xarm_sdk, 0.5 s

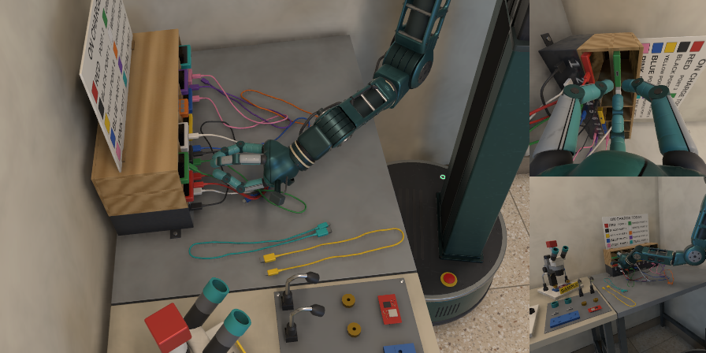R 497 355 152, 99 11 -1, 7 -53 85, 17, tips 0 -17 152, 14 8 153, -15 9 153. Base. Camera 245 1081 1058, 13 -61 -78, -99 -14 -6
arm.set_servo_cartesian([497.4, 354.6, 152.4, 90.6, -32.1, 96.1])
arm.set_gripper_position(96)
arm.move_thumb(0.0, -16.5, 152.4)
arm.move_index(14.1, 8.1, 152.6)
arm.move_middle(-14.7, 8.5, 152.8)
base.move(0.0, 0.0, 0.0)

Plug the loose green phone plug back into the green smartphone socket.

arm.set_servo_cartesian([497.3, 344.2, 150.1, 103.9, -66.5, 84.9])
arm.set_gripper_position(95)
arm.move_thumb(0.0, -16.6, 152.4)
arm.move_index(14.2, 8.1, 152.6)
arm.move_middle(-14.7, 8.7, 152.7)
